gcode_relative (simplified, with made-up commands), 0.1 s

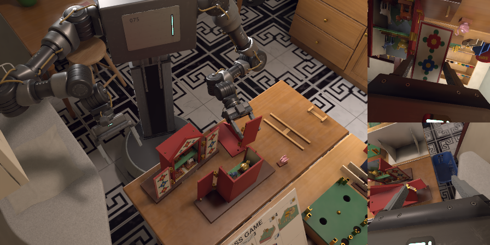R 542 -205 341, 67 24 -71, 34 -94 0, 110. L 486 301 172, 94 21 -26, -22 98 -1, 74. Base. Camera 1151 -151 1314, -56 15 -82, 27 96 -1

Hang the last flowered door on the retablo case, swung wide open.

T2 G91 G1 X4.7 Y-0.2 Z-9.7 A0.3 B0.0 C2.9 S65.1
